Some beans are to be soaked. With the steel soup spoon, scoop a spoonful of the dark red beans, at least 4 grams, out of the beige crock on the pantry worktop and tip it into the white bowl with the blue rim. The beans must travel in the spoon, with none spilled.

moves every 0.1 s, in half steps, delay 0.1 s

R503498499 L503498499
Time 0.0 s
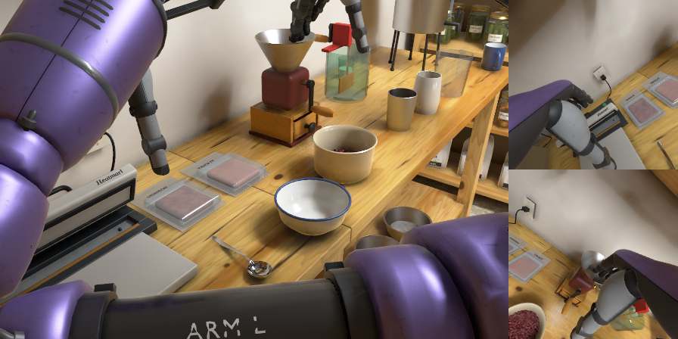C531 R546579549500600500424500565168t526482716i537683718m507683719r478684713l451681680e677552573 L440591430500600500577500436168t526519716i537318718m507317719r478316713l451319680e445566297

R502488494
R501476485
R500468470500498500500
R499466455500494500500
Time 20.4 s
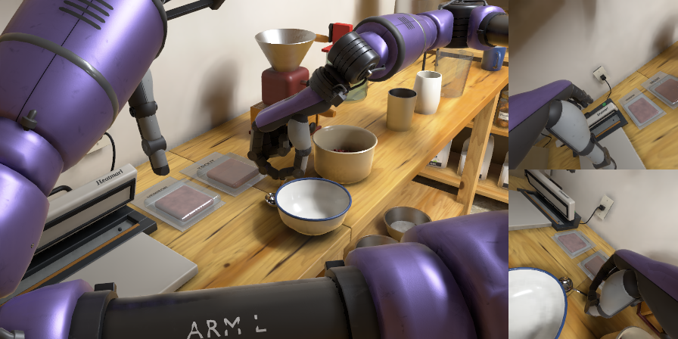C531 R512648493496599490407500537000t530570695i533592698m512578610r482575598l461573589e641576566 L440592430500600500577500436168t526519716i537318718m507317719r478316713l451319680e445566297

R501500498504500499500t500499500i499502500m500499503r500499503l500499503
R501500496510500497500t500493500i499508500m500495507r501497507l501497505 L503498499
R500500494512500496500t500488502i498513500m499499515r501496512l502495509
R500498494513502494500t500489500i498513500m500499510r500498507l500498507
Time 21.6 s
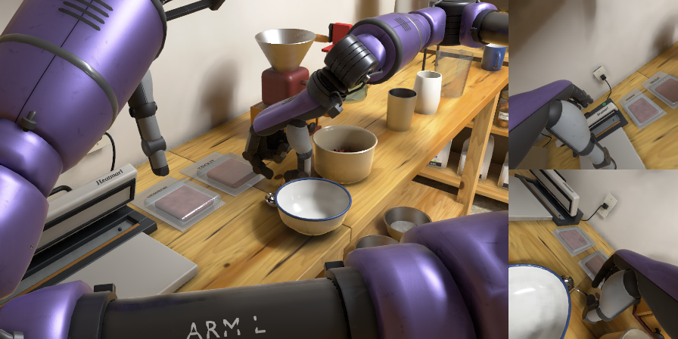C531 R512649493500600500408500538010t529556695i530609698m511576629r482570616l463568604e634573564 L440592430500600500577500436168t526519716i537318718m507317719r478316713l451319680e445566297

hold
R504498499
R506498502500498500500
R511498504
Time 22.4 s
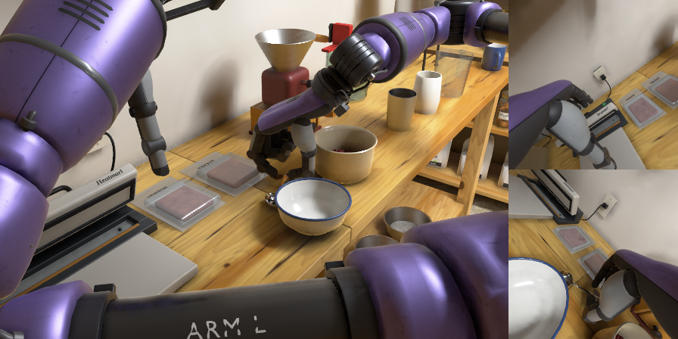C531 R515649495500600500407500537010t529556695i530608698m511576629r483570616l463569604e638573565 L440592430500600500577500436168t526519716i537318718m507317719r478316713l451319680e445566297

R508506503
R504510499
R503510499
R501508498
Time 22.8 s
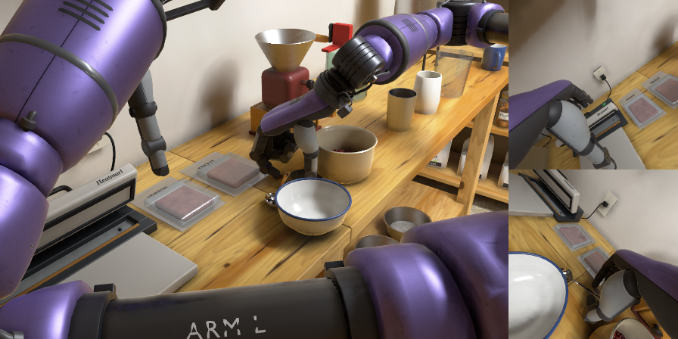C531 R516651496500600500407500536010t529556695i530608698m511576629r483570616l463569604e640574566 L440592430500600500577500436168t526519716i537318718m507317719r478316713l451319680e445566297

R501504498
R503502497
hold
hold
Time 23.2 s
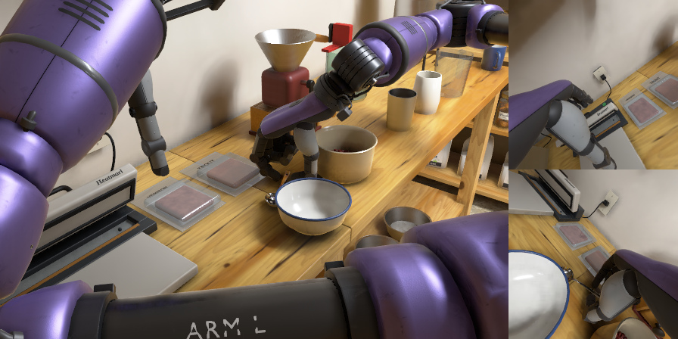C531 R516652496500600500407500536010t529556695i530608698m511576629r483570616l463569604e640574566 L440592430500600500577500436168t526519716i537318718m507317719r478316713l451319680e445566297

hold
R501498498500498500500
R498500499500494500500
R497500501500490500500
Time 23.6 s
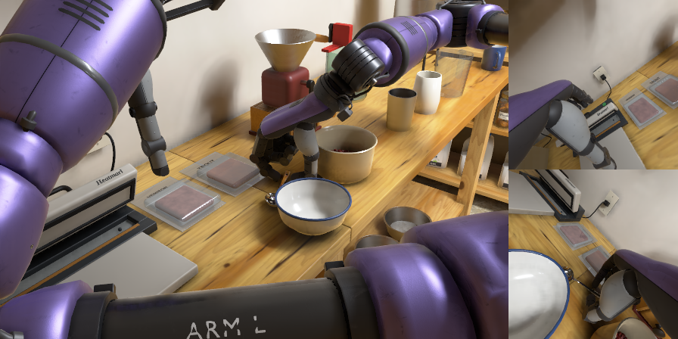C531 R516652496500600500406500535010t529556695i530608698m511576629r483570616l463569604e640574566 L440592430500600500577500436168t526519716i537318718m507317719r478316713l451319680e445566297

R499502502500490500500
R500500500499492502500t500505500i500495500
R501500498
Ri501495500
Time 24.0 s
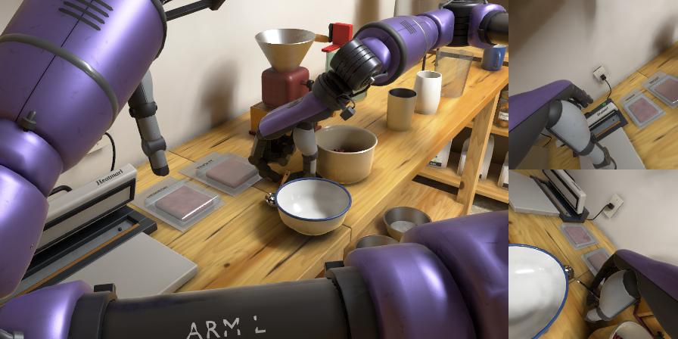C531 R515653496500600500404500528006t529559696i530606698m512576629r483570616l463569604e642574567 L440592430500600500577500436168t526519716i537318718m507317719r478316713l451319680e445566297

R501500498500500500500t500502500i501495500
Rt500502500i501495500m499500501
Rt500502500i500495500
Rt500503500i500495500
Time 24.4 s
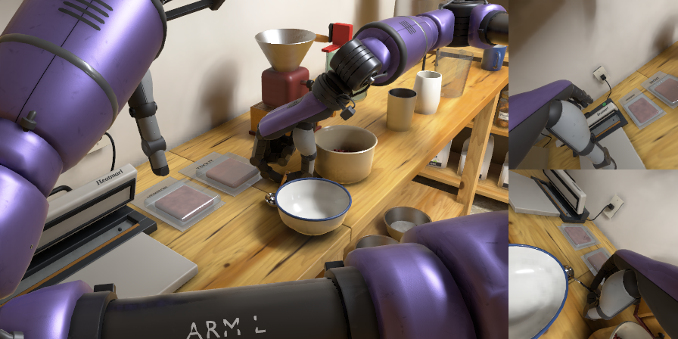C531 R515653496500600500404500528000t529562696i531600698m511576630r483570616l463569604e642575567 L440592430500600500577500436168t526519716i537318718m507317719r478316713l451319680e445566297

Rt500503500i500495500
Rt500504500i501495500
Rt500504500i501495500
Rt500499500i500499500
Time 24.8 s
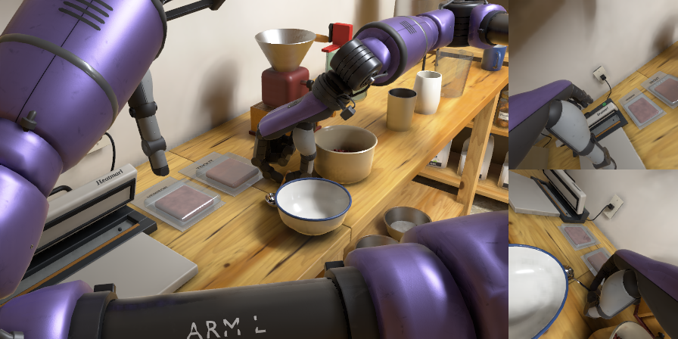C531 R515653496500600500404500528000t529566696i532595699m511576630r483570616l463569604e642575567 L440592430500600500577500436168t526519716i537318718m507317719r478316713l451319680e445566297

Rt500501499i500498498m500501499r500500498l500500499
Rt500503498i500497497m500500495r500500495l501500496
R503500499i500497498m500499494r500500495l501501495
R503500499i500497499m500500494r500500495l501501496
Rm500500494r500500495l501501496
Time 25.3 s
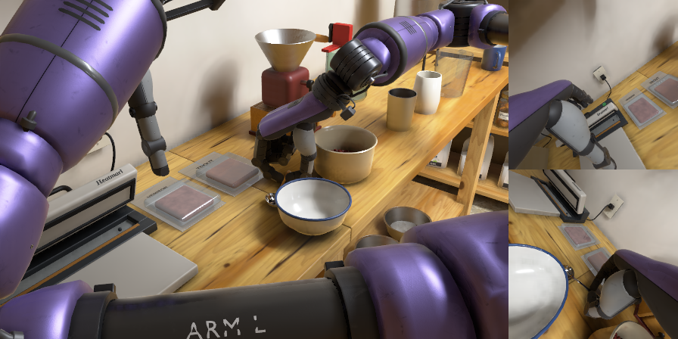C531 R515653496500600500404500528000t529566695i532594697m511576625r483570612l463569600e642575567 L440592430500600500577500436168t526519716i537318718m507317719r478316713l451319680e445566297

Rm500500494r500501495l500501496
Rm500500495r500501495l500501496
Rm500501496l500501497
R503502499r499502497
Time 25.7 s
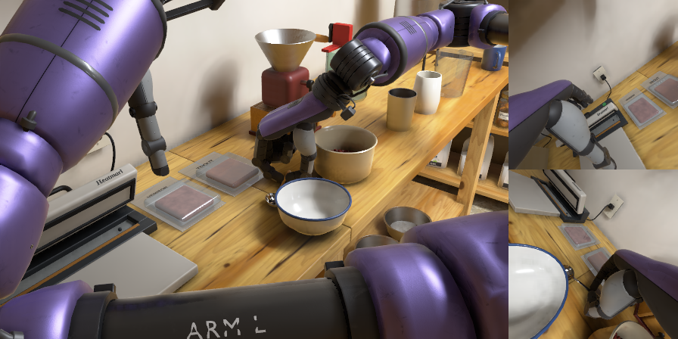C531 R515653496500600500404500528000t529566695i532594698m511576618r483571605l462571595e642575567 L440592430500600500577500436168t526519716i537318718m507317719r478316713l451319680e445566297

hold
hold
R503498499
R503496499
R501490498
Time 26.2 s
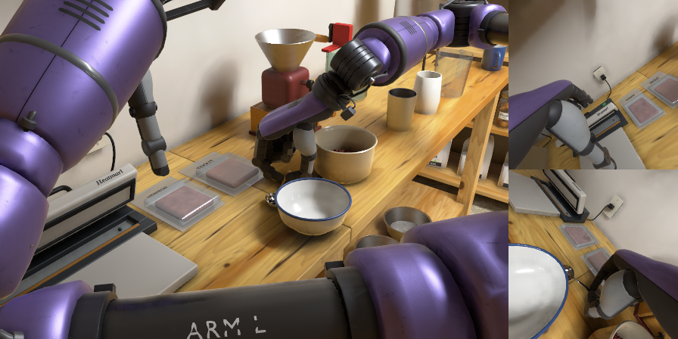C531 R515653496500600500404500528000t529566695i532594698m511577616r482572603l462571593e642575567 L440592430500600500577500436168t526519716i537318718m507317719r478316713l451319680e445566297

R501484498
R501480496
R503478497
R501476498
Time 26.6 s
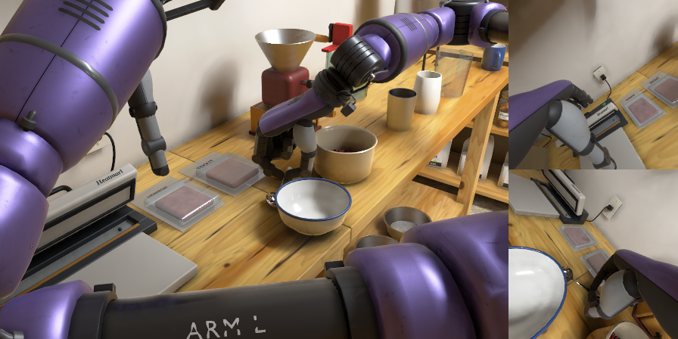C531 R515650496500600500404500528000t529566695i532594698m511577616r482572603l462571593e642573567 L440592430500600500577500436168t526519716i537318718m507317719r478316713l451319680e445566297

R500474500t501503499m500501499r500501499
R500470500
R501466503
R501460503i500498499
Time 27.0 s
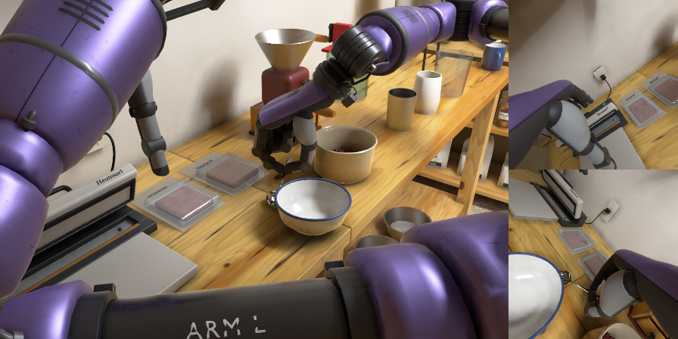C531 R515645496500600500404500528000t529567695i532593697m511578615r483573602l462571593e642570567 L440592430500600500577500436168t526519716i537318718m507317719r478316713l451319680e445566297

R503458503
R503450503
R501444503
R501444504
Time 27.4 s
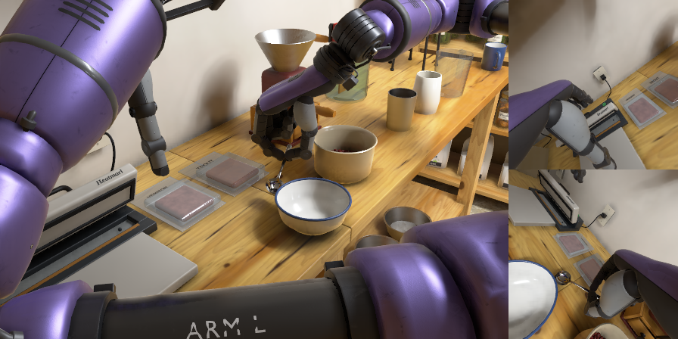C531 R515637498500600500404499528000t529567695i532593697m511578615r483573602l462571593e643565567 L440592430500600500577500436168t526519716i537318718m507317719r478316713l451319680e445566297

R502450505
R503464503
R502478501
R501490498
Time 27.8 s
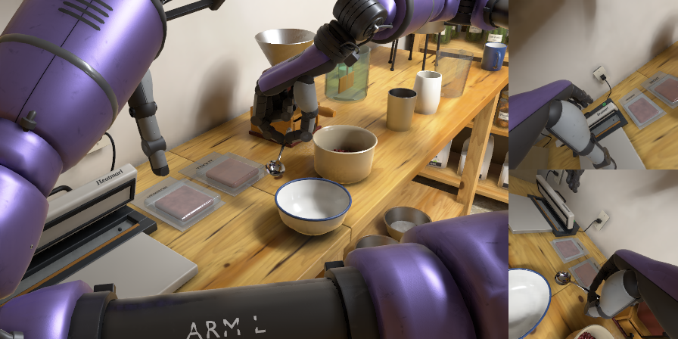C531 R515626499500600500404499528000t530567695i532593697m511578615r483573602l462571593e643560567 L440592430500600500577500436168t526519716i537318718m507317719r478316713l451319680e445566297

hold
hold
hold
R509492499503500499500
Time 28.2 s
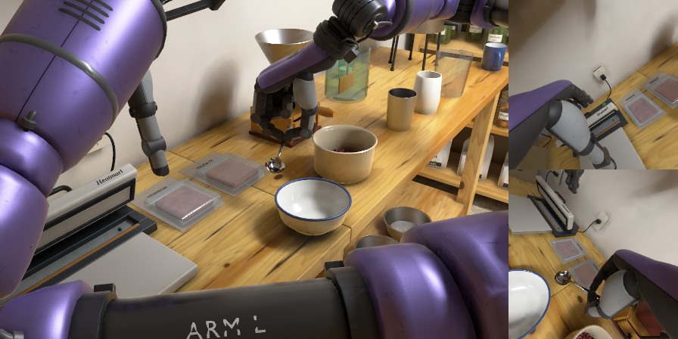C531 R515625499500600500404500528000t530567695i532593697m511578615r483573602l462571593e643559567 L440592430500600500577500436168t526519716i537318718m507317719r478316713l451319680e445566297

R518486502505500498500
R532476507508500494500
R544466513514502490500
R556456515519502488500
